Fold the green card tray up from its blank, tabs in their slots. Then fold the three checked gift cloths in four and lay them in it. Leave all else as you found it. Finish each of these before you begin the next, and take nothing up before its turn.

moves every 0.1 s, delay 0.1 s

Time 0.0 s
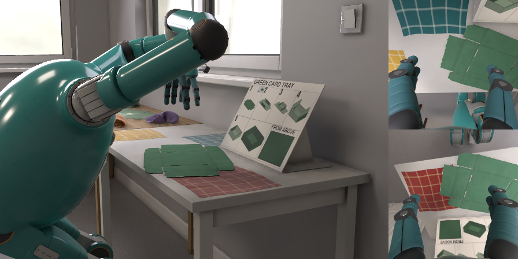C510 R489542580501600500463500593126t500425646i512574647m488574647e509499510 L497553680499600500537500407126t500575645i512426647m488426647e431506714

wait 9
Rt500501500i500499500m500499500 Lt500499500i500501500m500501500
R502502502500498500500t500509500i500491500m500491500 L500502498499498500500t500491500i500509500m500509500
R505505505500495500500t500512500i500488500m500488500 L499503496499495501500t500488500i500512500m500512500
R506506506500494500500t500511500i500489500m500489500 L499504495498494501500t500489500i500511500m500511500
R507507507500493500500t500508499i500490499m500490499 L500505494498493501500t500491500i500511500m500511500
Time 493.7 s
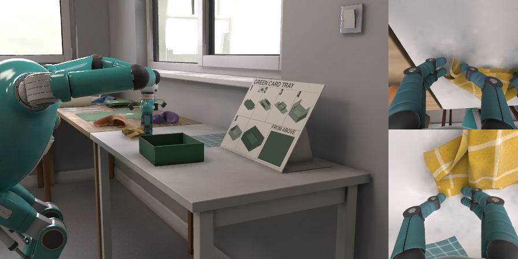C510 R450592729500600500492500600029t500477646i512522646m488522647e449528655 L442594769483598496524500403025t500522646i512479647m488480647e382520794

R500505500
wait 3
Rt500505500i500496501m500495500
R500504500
Rt500505500i500496500m500495500
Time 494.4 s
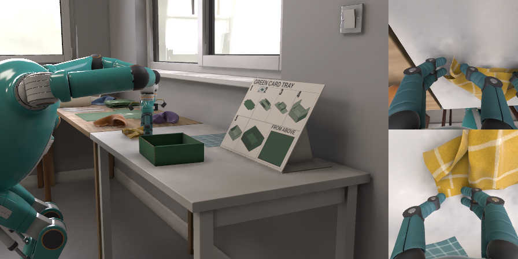C510 R450592729500600500492500600028t500477646i512522646m488522647e449528655 L442594769483598496524500403025t500522646i512479647m488480647e382520794

Rt500505500i500495500m500495500
Rt500505500i500495500m500495500
Rt500505500m500495500
Rt500505500i500495500m500494500
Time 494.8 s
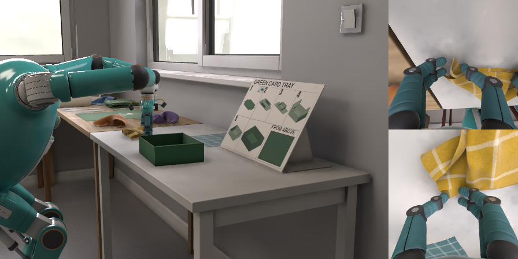C510 R450592729500600500492500600016t500483645i512517646m488515647e449528655 L442594769483598496524500403025t500522646i512479647m488480647e382520794

Rt500505500i500495500m500495500
Rt500504500m500495500
Rt500504500i500496500m500494500
Rt500504500i500496500m500494500
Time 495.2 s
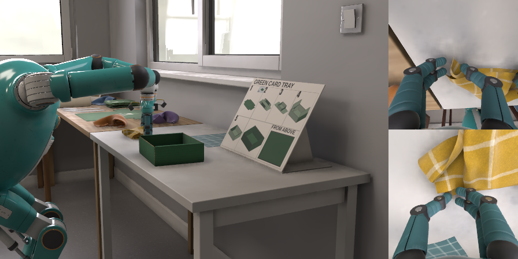C510 R450592729500600500492500600005t500489645i512512646m488510647e449528655 L442594769483598496524500403025t500522646i512479647m488480647e382520794

Rt500504501i500496501m500494500
Rt500504500i500496500m500494499
Rt500504500i500495500m500495500
Rt500505500i500494500
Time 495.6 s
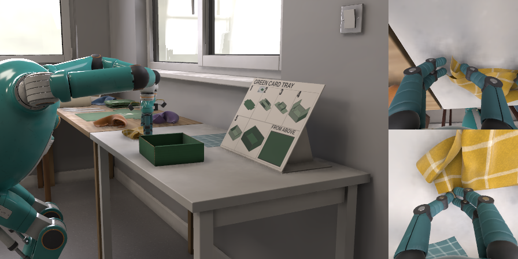C510 R450592729500600500492500600000t500493646i512508647m488504647e449528655 L442593769483598496524500403025t500522646i512479647m488480647e382520794

Rt500505500
Rt500502499i500498499m500497499
R500505499t500507497i500494497m500494497
R500504499t500510495i500492496m500491496
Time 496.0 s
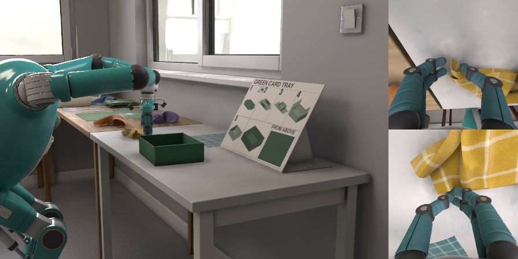C510 R450592729500600500492500600000t500494647i512507648m488503648e449528655 L442593769483598496524500403025t500522646i512479647m488480647e382520794

Rt500511495i500491497m500491496
R500504500
hold
hold
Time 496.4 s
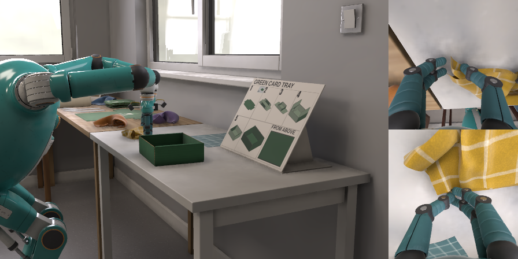C510 R450592729500600500492500600000t500495646i512506647m488501647e449528655 L442594769483598496524500403025t500522646i512479647m488480647e382520794

hold
hold
hold
hold
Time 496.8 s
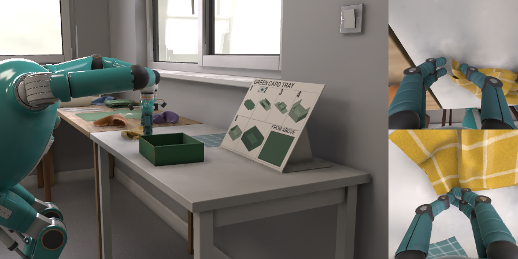C510 R450592729500600500492500600000t500495646i512505647m488501647e449528655 L442593769483598496524500403025t500522646i512479647m488480647e382520794

Lt500495500i500505500m500505500
hold
Lt500495500i500505500m500505500
Lt500495500i500505500m500505500
Lt500495500i500505500m500505500
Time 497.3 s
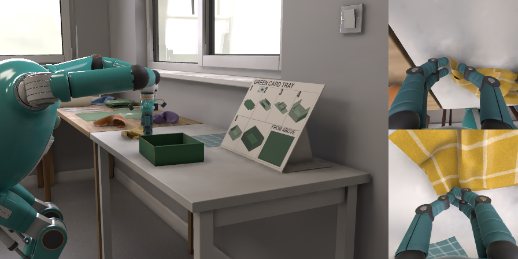C510 R450592729500600500492500600000t500495646i512505647m488501647e449528655 L442593769483598496524500403017t500517646i512483647m488484647e382520794

Lt500495500i500505500m500505500
Lt500495500i500505500m500505500
Lt500495500i500505500m500505500
Lt500495500i500506500m500505500
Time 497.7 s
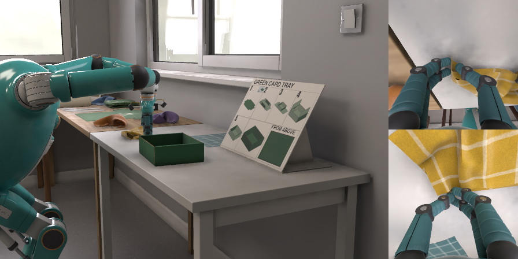C510 R450592729500600500492500600000t500495646i512505647m488501647e449528655 L442593769483598496524500403006t500512646i512489647m488489647e382520794

Lt500495500i500506500m500505500
Lt500495500i500506500m500506500
Lt500495500i500506500m500506500
Lt500498499i500502499m500502499
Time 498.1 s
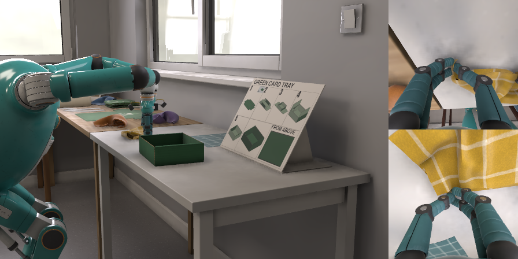C510 R450592729500600500492500600000t500495646i512505647m488501647e449528655 L442593769483598496524500403000t500507646i512494647m488494647e382520794

Lt500492496i500507497m500507497
Lt500488495i500509496m500509496
Li500509496
Lm500509496
Lt500490495i500509496
Lt500490495m500510496
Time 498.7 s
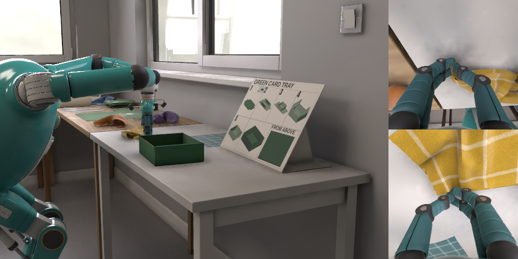C510 R450592729500600500492500600000t500495646i512505647m488501647e449528655 L442593769483598496524500403000t500505646i512496647m488495648e382520794

Lt500489495
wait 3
R502499499500498500500t500512495i500491496m500491496 L498496500500499499500t500489494m500511495
R503494498500496500500t500512494m500490495 L495492499500497499500t500488494i500510496
R504488498500496500500i500490496 L493488497500496499500
R503485498500495500500 L493487496500496499500e493487502
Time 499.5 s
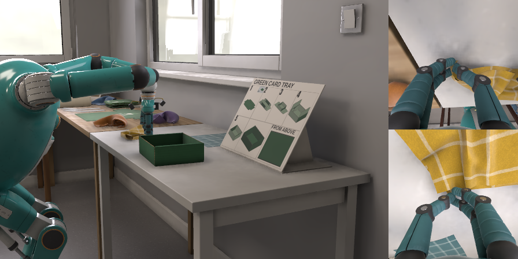C510 R451590728500600500488500599000t500496646i512505647m488501647e449528654 L441591769484599495527500404000t500505646i512496647m488495648e381519795

R503484498500494500500 L493486496500496499500i500510495e492489503
R504483497500494500500 L493485496501495499500t500488494e491492504
R503482497500495500500 L492484497501495499500m500511495e491492504
R502481496500495500500 L492483496500495499500e490488503
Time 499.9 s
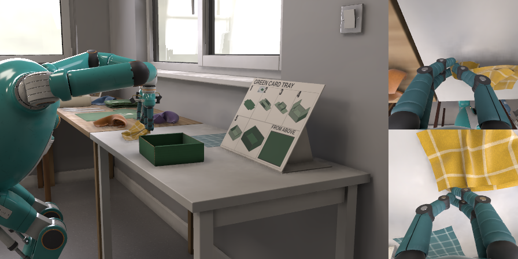C510 R452583727500600500480500598000t500496646i512505647m488501647e449525653 L438585767486599495533500406000t500505646i512497647m488495648e377514796

R501481495 L492481495500497498500e490489503
R500481494 L492481494
R497479492 L493480493501500499500
R495479491 L493479492501500498500
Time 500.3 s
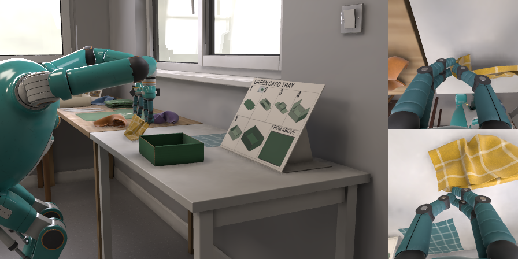C510 R452575725500600500477500597000t500496646i512505647m488501647e449521651 L435577765489599495537500407000t500505646i512497647m488495648e373510798

R494479490 L493479492501500498500
R493479489 L493478492501500498500
R491479489e499485489 L493478491501500498500
R491478488 L493478490501500498500
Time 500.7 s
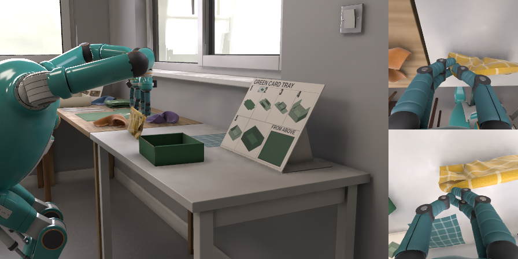C510 R449565720500600500477500597000t500496646i512505647m488501647e449516647 L432567761492600497537500407000t500505646i512497647m488495648e370506798

R491478488 L492478490501500498500
R492479489 L492478490500500498500
R492479490 L491478491500500498500
R491478489 L491478491
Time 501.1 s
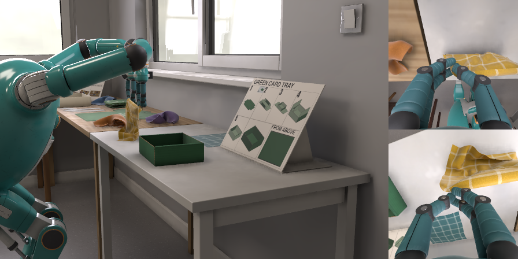C510 R446556716500600500477500597000t500496646i512505647m488501647e448510642 L428558757496600498537500407000t500505646i512497647m488495648e367502798

R491478489 L491479490501500499500e495488496
R491478489 L490479490501500499500e494487496
R491479489 L489479490
R491480490 L489480490500500499500
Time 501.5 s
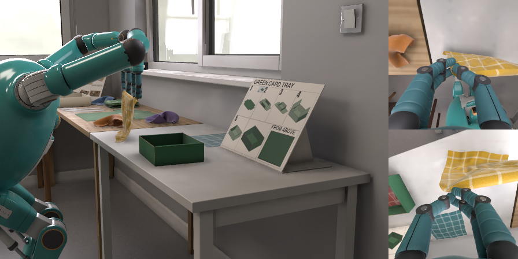C510 R441546711500600501477500597000t500496646i512505647m488501647e448506639 L424548753498600499537500407000t500505646i512497647m488495648e365497796

R490481489 L490481491
R490482489 L490482491500500499500
R490483490e495487493 L489483490501500499500
R490484490e495488493 L489484490e499499500
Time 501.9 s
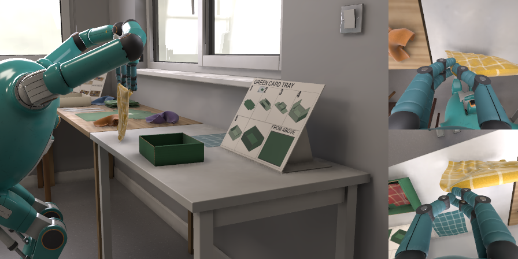C510 R437538706500600500477500597000t500496646i512505647m488501647e446502635 L420540748499600499537500407000t500505646i512497647m488495648e363493796

R489485490 L489485491
R490486490 L489487491
R490487491 L489487491
R490488491 L490488491
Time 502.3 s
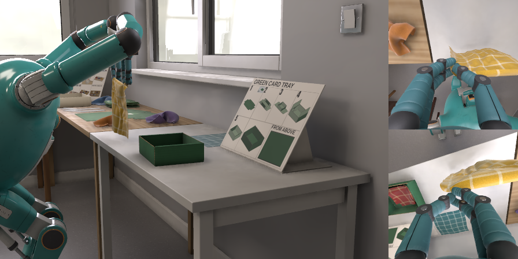C510 R433532702500600500477500597000t500496646i512505647m488501647e445497632 L415534744500600500537500407000t500505646i512497647m488495648e362492795

R490490492 L490490492
R491491492 L490491493
R491492493 L491492493
R493493494 L493493494
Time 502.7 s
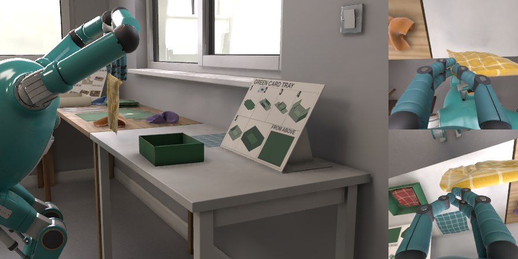C510 R428528699500600500477500597000t500496646i512505647m488501647e444495630 L411529741500600500537500407000t500505646i512497647m488495648e361490794

R496496496 L496496497
hold
R500500500 L500500500
hold
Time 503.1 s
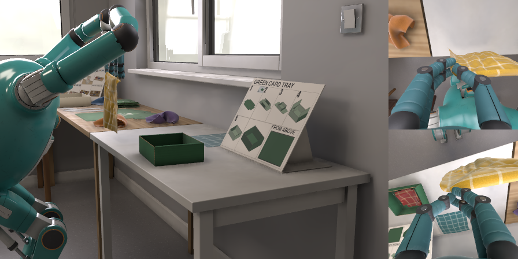C510 R427526697500600500477500597000t500496646i512505647m488501647e443494629 L409528740500600500537500407000t500505646i512497647m488495648e361489793

hold
hold
hold
hold
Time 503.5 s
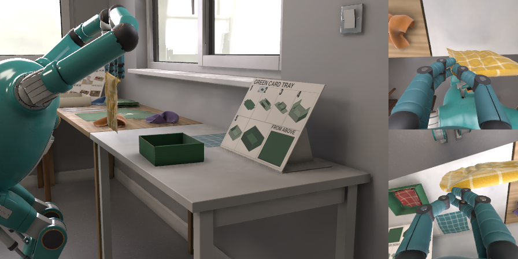C510 R427526697500600500477500597000t500496646i512505647m488501647e443494629 L409528739499600500537500407000t500505646i512497647m488495648e361489793

hold
hold
hold
hold
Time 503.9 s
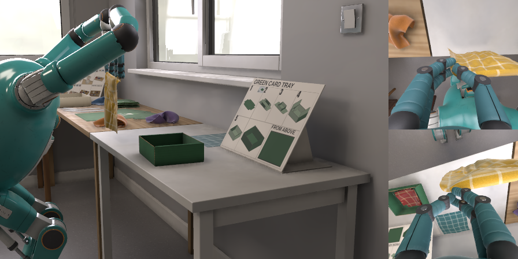C510 R427526697500600500477500597000t500496646i512505647m488501647e443494629 L409528739499600500537500407000t500505646i512497647m488495648e361489793

hold
hold
hold
hold
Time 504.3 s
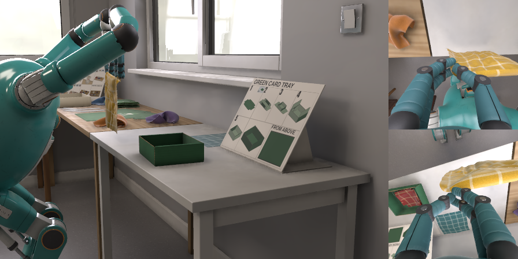C510 R427526697500600500477500597000t500496646i512505647m488501647e443494629 L409528739499600500537500407000t500505646i512497647m488495648e361489793

hold
hold
hold
hold
hold
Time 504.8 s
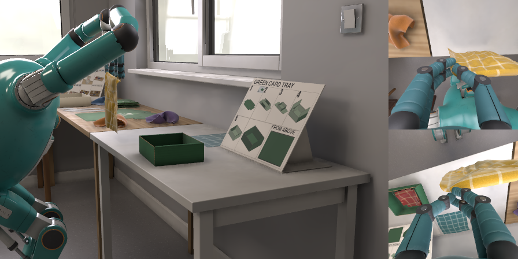C510 R427526697500600500477500597000t500496646i512505647m488501647e443494629 L409528739499600500537500407000t500505646i512497647m488495648e361489793

hold
hold
hold
hold
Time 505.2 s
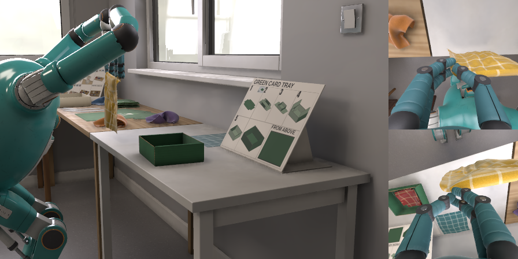C510 R427526697500600500477500597000t500496646i512505647m488501647e443494629 L409528739499600500537500407000t500505646i512497647m488495648e361489793

hold
hold
hold
hold
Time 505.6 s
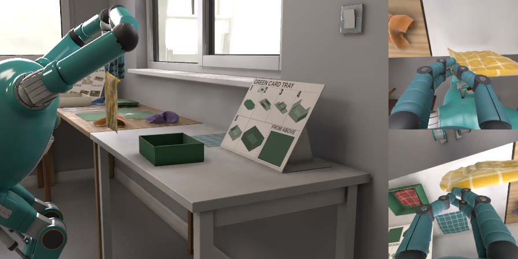C510 R427526697500600500477500597000t500496646i512505647m488501647e443494629 L409528739499600500537500407000t500505646i512497647m488495648e361489793

R502504500 L502504500
R505508501 L505508499
R507511502 L507511498500501499500
R508512502499499501500 L508512499
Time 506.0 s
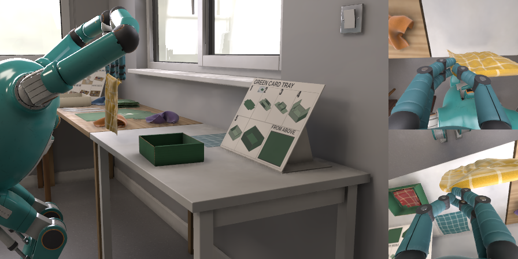C510 R428528698500600500477500597000t500496646i512505647m488501647e444495629 L411530739500600500537500407000t500505646i512497647m488495648e362489793

R509513502 L509513500499500500500
R510513502 L510513501
R511513503500500501500e503506499 L511513503
R512514504e503506499 L512513503500500501500
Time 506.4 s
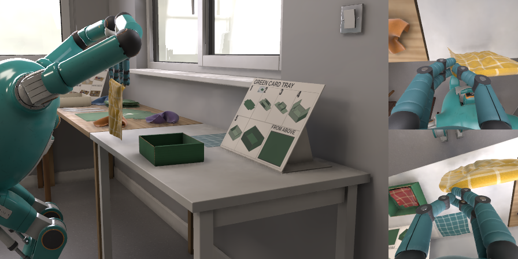C510 R432534699499600499476501597000t500496646i512505647m488501647e445498629 L415536739500600499536499407000t500505646i512497647m488495648e364492793

R513514504500500502500 L513514504
R514515504 L514515504500500501500
R515515505499501502500 L515515505499500501500
R515515505 L516515505499500501500
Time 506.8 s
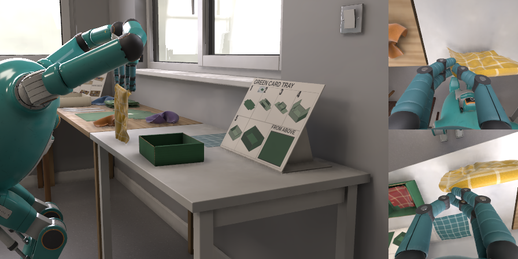C510 R438540700496600499476500597000t500496646i512505647m488501647e447502630 L420542741498600499536500407000t500505646i512497647m488495648e368494793

R516516505500500502500 L517515506499500501500
R517516505500500502500 L517516505
R517517505500500502500 L517517506500500502500
R516518505 L516517505499500502500
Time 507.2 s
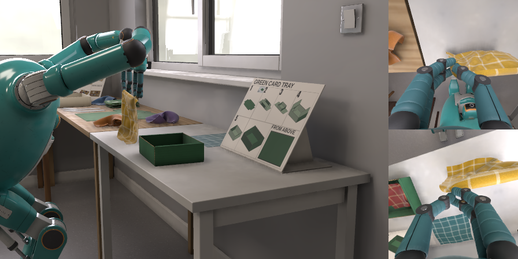C510 R445547703493600498477500597000t500496646i512505647m488501647e449507631 L428549743496600498536499407000t500505646i512497647m488495648e372498793

R516518504500500501500 L516518505499500502500
R516517504 L516518505499500502500
R516518505499500501500e502509506 L517518505499500502500
R516518505e501506506 L517518505499500502500
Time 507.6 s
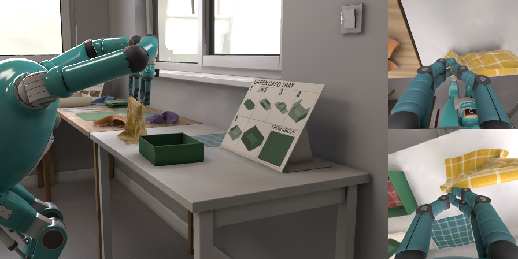C510 R452555705491600498477500597000t500496646i512505647m488501647e450512633 L435557745492600496536499407000t500505646i512497647m488495648e377502791

R516519505500500501500 L516518505500500502500
R516518505500500502500 L516518506500500502500
R516518505 L516518506499500502500
R515518506 L516518506499500502500
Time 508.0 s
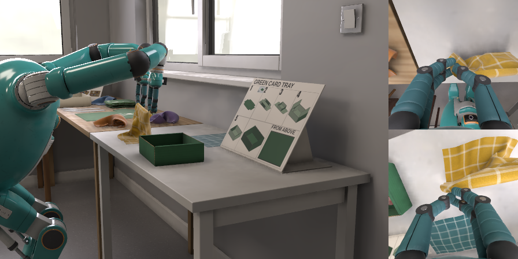C510 R459563707488599497477500597000t500496646i512505647m488501647e451515636 L442565748489599495536500407000t500505646i512497647m488495648e383507789

R515518506500500500500 L515517506499500501500
R515517505 L515517506499500501500
R515517505500500501500 L515517506
R514516505 L515516506500500501500
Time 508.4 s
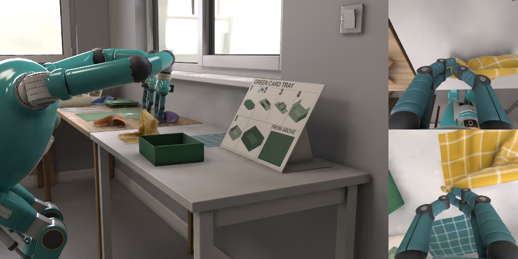C510 R465570709488599497476500597000t500496646i512505647m488501647e452520640 L448572750486599494536499407000t500505646i512497647m488495648e388512786

R513516505 L514516505500500502500
R513515505 L513515505
R513515505 L512515505499500501500e509506491
R512515505500500500500 L512514505499500501500e509508491
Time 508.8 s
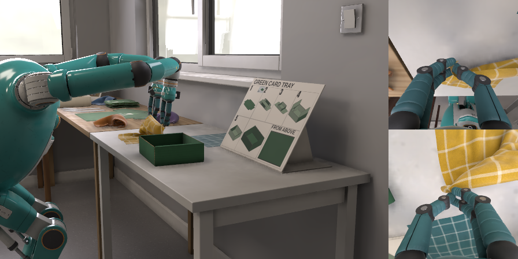C510 R471577712487599497476500597000t500496646i512505647m488501647e451524644 L454579752484598493536500407000t500505646i512497647m488495648e393517782

R511514504 L511513505e509509492
R510513503 L510513504500500501500
R509511503 L509512504
R508512503 L508512504
